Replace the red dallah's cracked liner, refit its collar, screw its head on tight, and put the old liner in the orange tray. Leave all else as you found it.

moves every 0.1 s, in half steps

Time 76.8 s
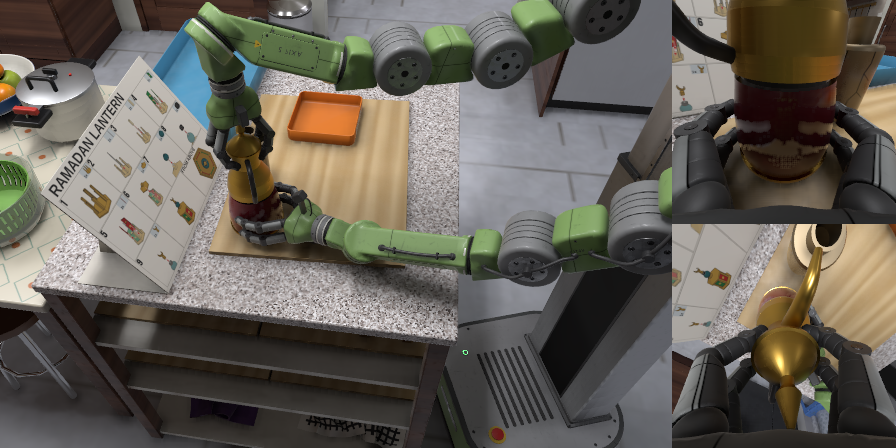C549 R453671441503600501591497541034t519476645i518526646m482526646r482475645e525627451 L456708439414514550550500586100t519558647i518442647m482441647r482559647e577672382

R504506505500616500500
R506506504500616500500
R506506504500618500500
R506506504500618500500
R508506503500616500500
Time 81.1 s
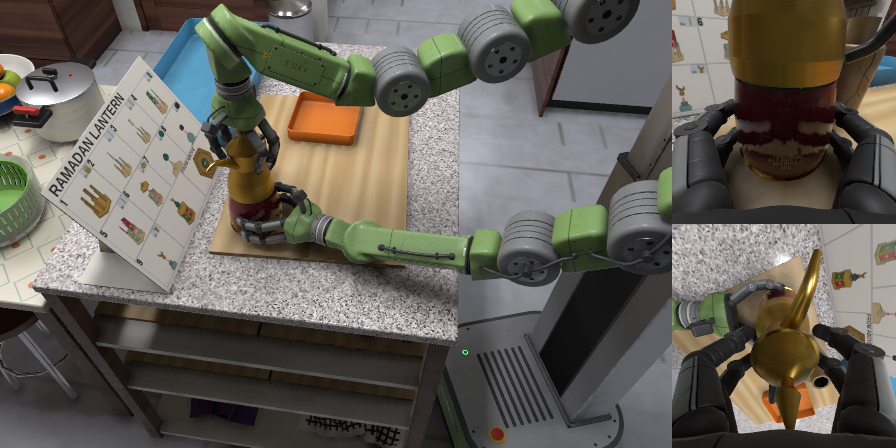C549 R453671441497600502411496545066t518458647i518541646m482542646r482457646e526637450 L455708440414514550550500586100t518558647i518442647m482441647r482559647e577672382

Li501553492m501555492r501438489
R506494500 Li501553492m501555492r501438489
R506480500497500497500 Li501553492m501555492r501438489
R504462500496498495500
R504438500496484495500
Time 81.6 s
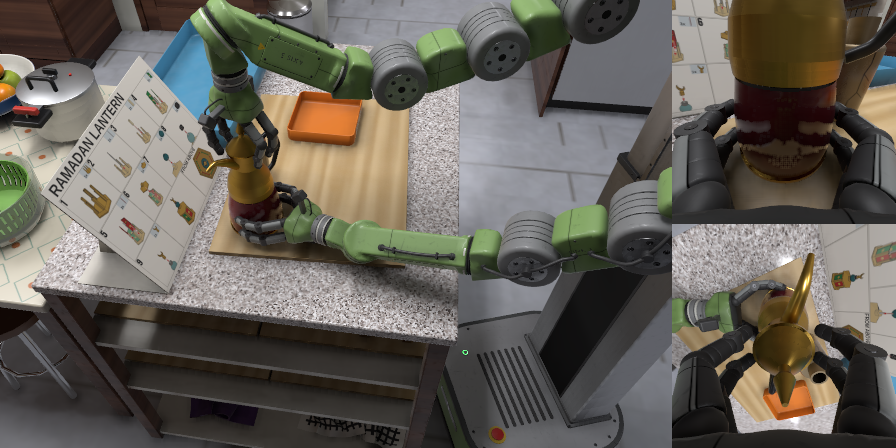C549 R453667441499600500410499544069t518458647i518542646m482543646r482457646e525634450 L455708440414514550550500586100t518558647i518442647m482441647r482559647e577672382

R504426499499464498500
R506446500500434500500e504430500
R506476498500406500500
R506496500500392500500
R504498500500390500500
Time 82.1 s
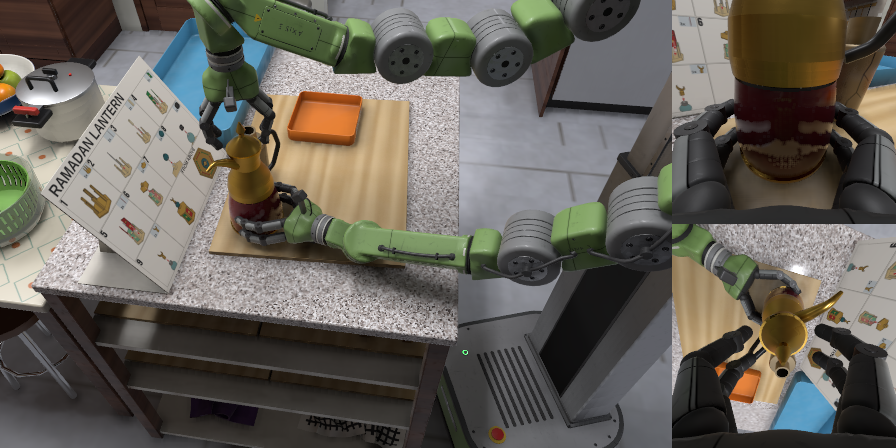C549 R453658441500600500404500474069t518458647i518542646m482543646r482457646e526620451 L455708440414514550550500586100t518558647i518442647m482441647r482559647e577672382

R504496499500390500500
R506498498500390500500
R506498498501388502500
R506498498501390502500
R504496499500390500500e504468500
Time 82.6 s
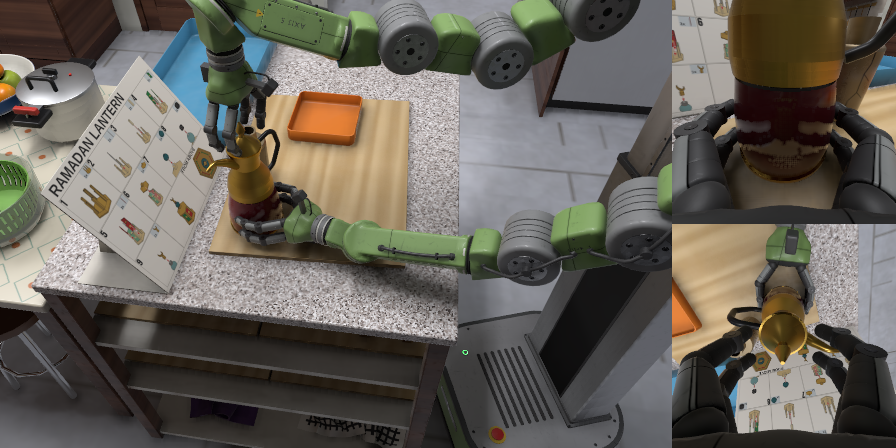C549 R453658441500600500469500405069t518458647i518542646m482543646r482457646e527616451 L455708440414514550550500586100t518558647i518442647m482441647r482559647e577672382

R504498500500390500500e500474500
R504496500500390500500
R504500499500388500500e497500499
R504496499501390502500e495504498
R504498499501390502500e497504499
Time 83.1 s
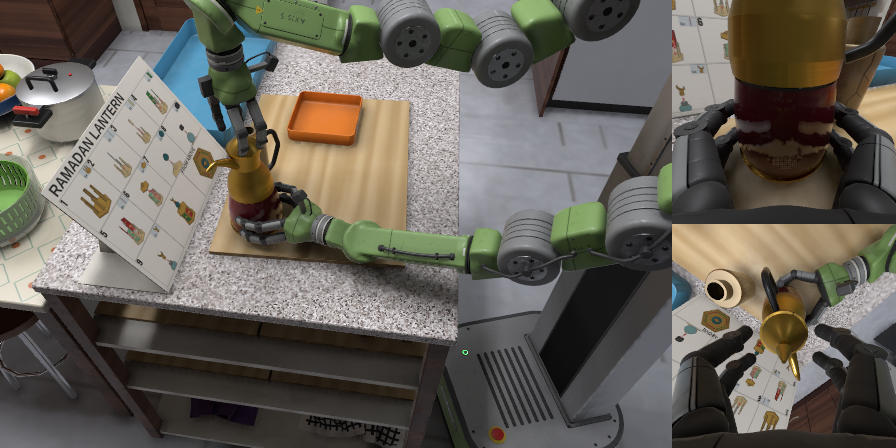C549 R453658441500600500562500422069t518458647i518542646m482543646r482457646e528613451 L455708440414514550550500586100t518558647i518442647m482441647r482559647e577672382

R506498498502388499500e497500499
R506498498502388499500e495502498
R504498499500390500500e497502499
R504498500500390500500e498500501
R504498500500388500500e498498501
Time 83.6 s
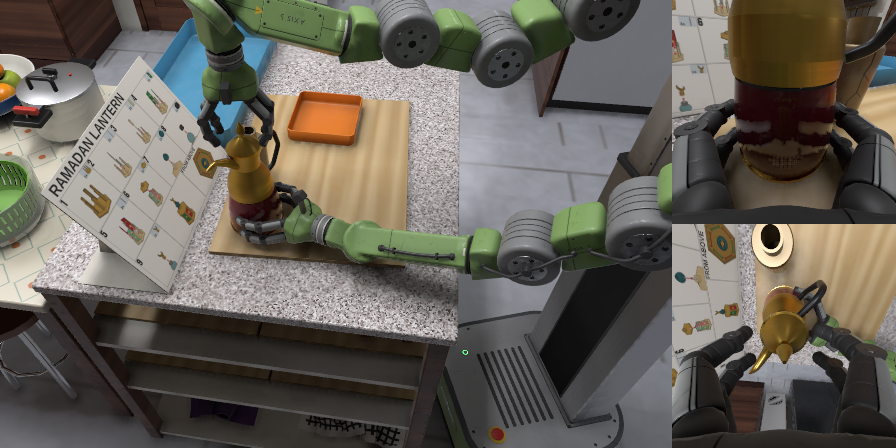C549 R453658441500600500600500509069t518458647i518542646m482543646r482457646e528613451 L455708440414514550550500586100t518558647i518442647m482441647r482559647e577672382

R504496499501388502500e497500499
R504496499501390502500
R506498498500390500500e497498499
R506498498500388500500e496502500
R504498499500388500500e496504500
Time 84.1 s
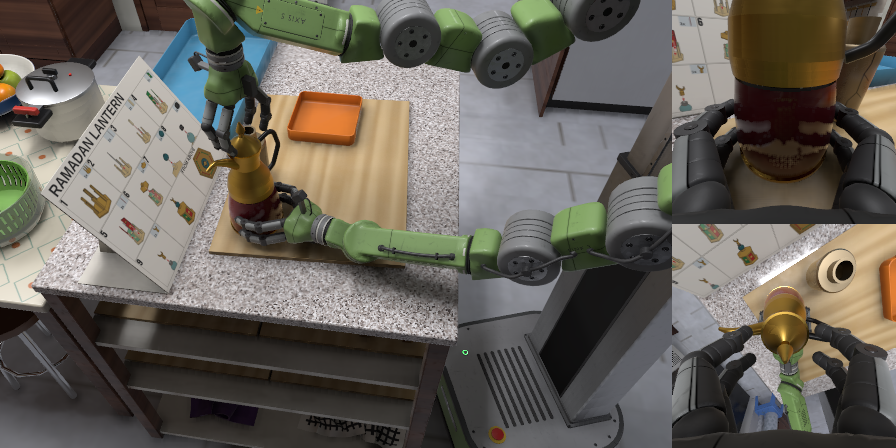C549 R453658441500600500547500588069t518458647i518542646m482543646r482457646e528613451 L455708440414514550550500586100t518558647i518442647m482441647r482559647e577672382

R504498500500390500500e496500500
R504498500500390500500e497500499
R504498499500390500500
R504502499500394500500e497496499
R506516498500416500500
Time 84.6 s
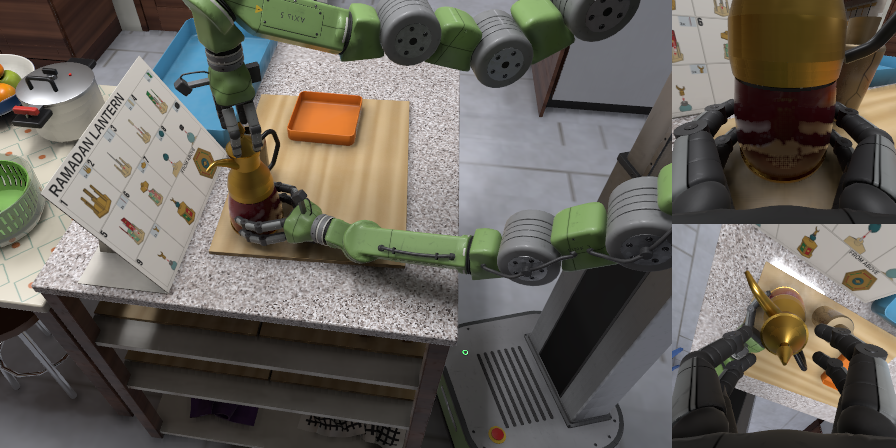C549 R453659441500600500455500589069t518458647i518542646m482543646r482457646e528612451 L455708440414514550550500586100t518558647i518442647m482441647r482559647e577672382

R506538500500444500500
R504546499500472500500
R504548499
R504536499
R506526500
